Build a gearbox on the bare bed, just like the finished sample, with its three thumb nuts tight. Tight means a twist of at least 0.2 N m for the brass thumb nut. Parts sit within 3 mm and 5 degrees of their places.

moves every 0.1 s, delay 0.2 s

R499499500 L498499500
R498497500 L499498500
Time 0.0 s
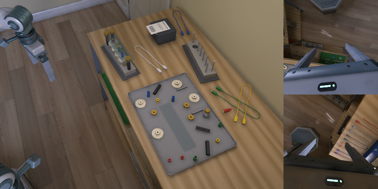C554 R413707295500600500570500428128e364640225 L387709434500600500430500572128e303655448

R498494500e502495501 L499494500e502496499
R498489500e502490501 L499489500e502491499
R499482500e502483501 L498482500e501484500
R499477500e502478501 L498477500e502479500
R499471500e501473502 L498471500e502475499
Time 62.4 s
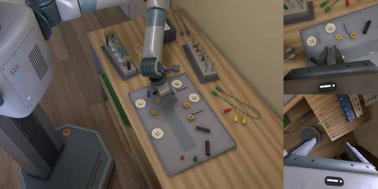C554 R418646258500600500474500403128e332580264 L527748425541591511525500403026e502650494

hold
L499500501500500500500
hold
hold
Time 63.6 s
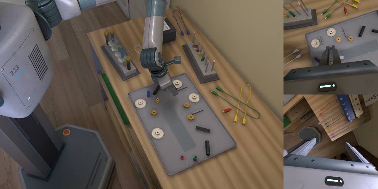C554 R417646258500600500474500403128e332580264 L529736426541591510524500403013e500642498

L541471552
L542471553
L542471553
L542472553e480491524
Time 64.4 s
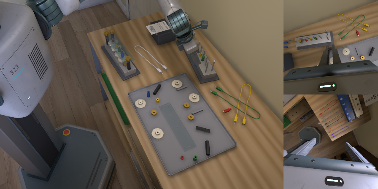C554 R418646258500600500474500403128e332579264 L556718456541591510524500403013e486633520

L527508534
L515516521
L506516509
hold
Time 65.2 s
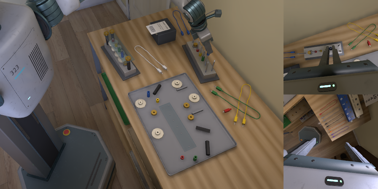C554 R418646258500600500474500403128e332580264 L571721473541591510524500403013e484636523

L499505500
L499507500
L499506500
L499506500
L499505500
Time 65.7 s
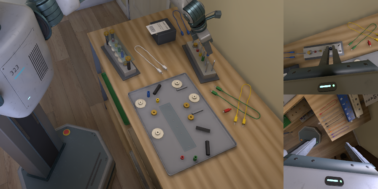C554 R418646258500600500474500403128e332580264 L571722473541591510524500403013e484636523

L499505500
hold
hold
hold
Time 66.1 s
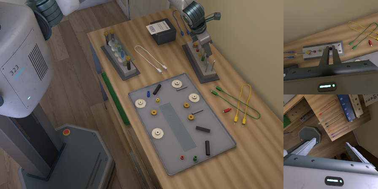C554 R418646258500600500474500403128e333580264 L571724473541591510524500403013e484637523

L499509500
L499520500
L499532500
L499536500e508513492
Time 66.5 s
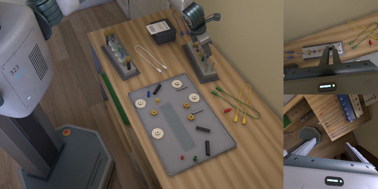C554 R418646258500600500474500403128e332580264 L571726473541591510524500403013e484637523

L499533500
L499525500
L499514500
hold
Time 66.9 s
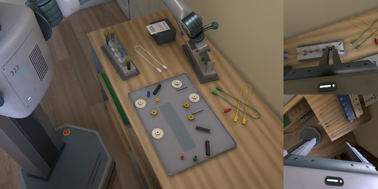C554 R418646259500600500474500403128e333580264 L571737473541591510524500403013e486642521

L499502501
hold
hold
hold
L499500501500500500510
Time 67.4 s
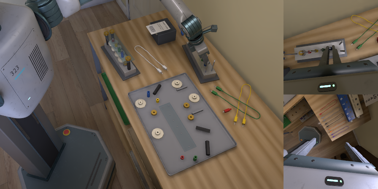C554 R418646258500600500474500403128e332580264 L571739473541591510524500403013e487643520

L499500501500500500507
hold
L499499500
hold
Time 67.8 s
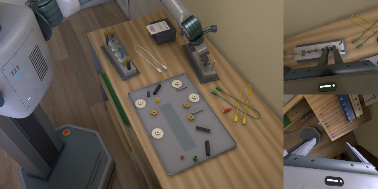C554 R418646258500600500474500403128e333580264 L571740473541591510524500403020e487643520

hold
L499488500
L500476500
L500459500
L498449499
L494451492e496477502
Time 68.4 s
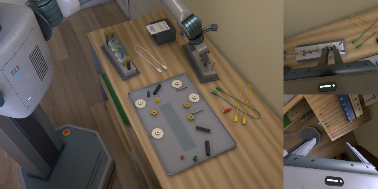C554 R418646258500600500474500403128e332580264 L571737473541591510524500403020e486642521

L488460483e500481498
L480477469e505487493
L472491457e511492486
L467501447
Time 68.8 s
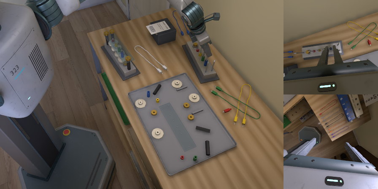C554 R418646259500600500474500403128e332580264 L569722471542590510524499403020e484636523

L463507442500500500512
L461510441
L461512440e524502468
L461513439e526502463
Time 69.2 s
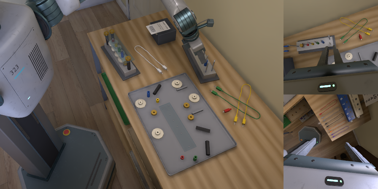C554 R418646258500600500474500403128e333580264 L559721456542590510524500403028e488634518

L461515439e528502456
L461515440
L461515440
L461514440
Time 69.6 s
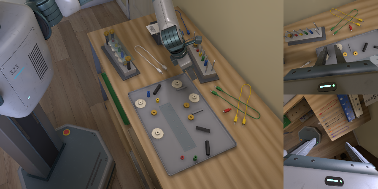C554 R418646258500600500474500403128e332579264 L548725439542590510524500403032e495635506

L461514440e525511443
L461514440e523511440
L461514440e521511436
L461515440e518514435
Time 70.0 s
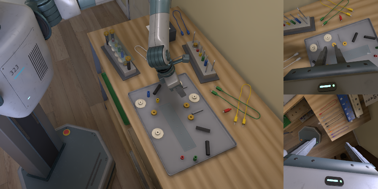C554 R418646258500600500474500403128e332580264 L533730418542590510524500403032e503638490

L461514441e514517432
L462514443e510519433
Re502501500 L465513447e507518438
L472514458e503518449
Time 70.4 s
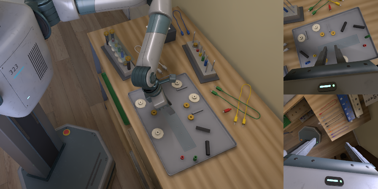C554 R418646258500600500474500403128e332579264 L520735398541590510524500403032e508642468

L480516471e501517463
L489513485
L495508494
hold
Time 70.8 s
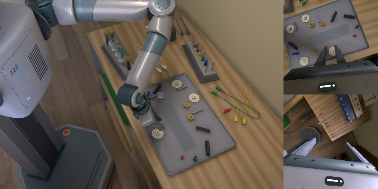C554 R417646258500600500474500403128e332579264 L510740384541590510524500403032e509647451

hold
hold
L499499501
hold
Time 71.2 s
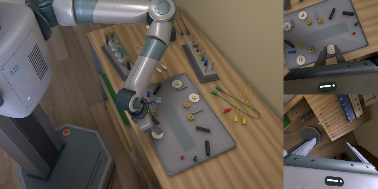C554 R418646258500600500474500403128e332580264 L508742382541590510524500403032e509649448

hold
L499499502
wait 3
L500506501
L500513501
L500519501
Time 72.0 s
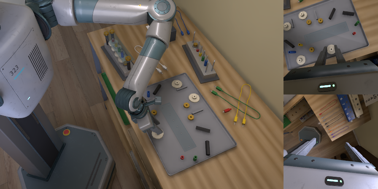C554 R418646258500600500474500403128e332580264 L508742382541590510524500403032e509649449

L500519501
L499516501
L499513501
L499508501
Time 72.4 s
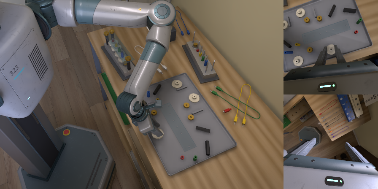C554 R418646258500600500474500403128e332580264 L509748382541591510524500403032e509653448

hold
hold
L499500501500499500468
hold
